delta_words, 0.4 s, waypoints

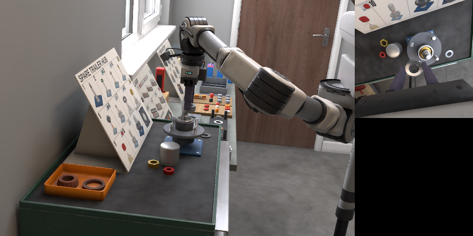R 62 404 1311, 0 100 0, 16 0 99, 42. Base. Camera 567, 2 33 95, 100 -7 0

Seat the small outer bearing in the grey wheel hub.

R left 7 up 11 away 44 ccw 3 close 10 B500500500
